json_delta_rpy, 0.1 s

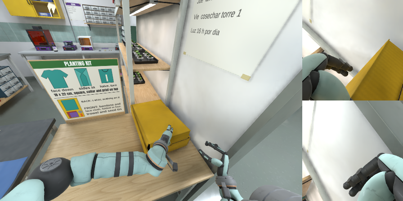R 238 -399 983, 99 14 5, 11 -93 36, 31, tips 6 3 104, 16 49 107, 2 45 104. L 378 -298 924, 38 -46 -80, -52 62 -59, 81, tips 13 11 103, 17 -89 104, 3 -89 105. Base. Head -27 30. Camera 129 -43 1403, 71 -39 -58, -45 -89 5

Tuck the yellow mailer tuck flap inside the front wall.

{"left": {"position": {"x": 2.2, "y": 6.9, "z": -3.0}}}
